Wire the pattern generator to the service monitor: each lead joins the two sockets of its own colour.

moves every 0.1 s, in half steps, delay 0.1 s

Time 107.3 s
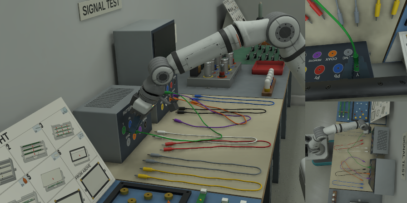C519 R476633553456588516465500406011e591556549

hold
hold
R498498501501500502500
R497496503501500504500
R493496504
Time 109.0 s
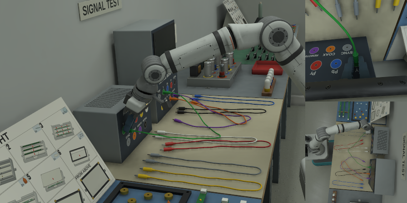C519 R471632555457589516465500406011e587559550

R502500499501500502500
hold
hold
R495498504
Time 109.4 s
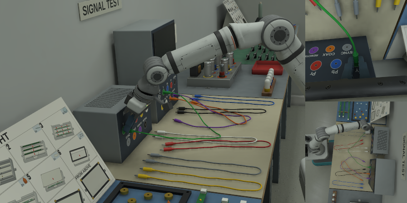C519 R471632555455588516466500406011e588558550

R489498505
R481498507
R477500508
R477500508
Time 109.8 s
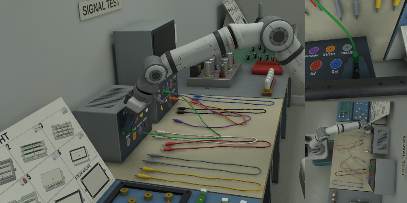C519 R471632555457589516465500406011e586559550

hold
R491500505
R501500502
R502500501
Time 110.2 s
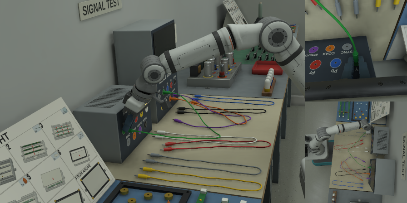C519 R470632555457589516466500406011e586559550

hold
hold
R495500504
R489500505
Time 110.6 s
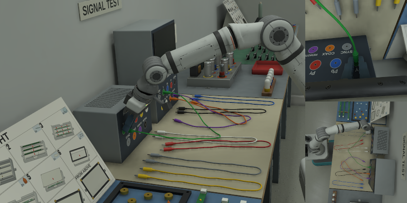C519 R470632555455588516466500406011e587558550

R481500507
R474500509
hold
hold
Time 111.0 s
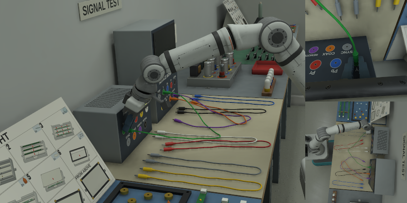C519 R470632555458589516466500406011e586560550

R485500506
R495500504
R496500501
hold
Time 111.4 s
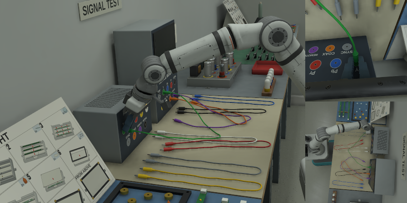C519 R470632555456588516466500406011e586559550

hold
R498500501
R500500500501500502510
R500500500501500502508
hold
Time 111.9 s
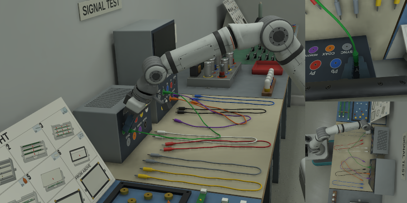C519 R470632555455588516465500406012e587558550

hold
hold
R504500499
R508500498501500502500
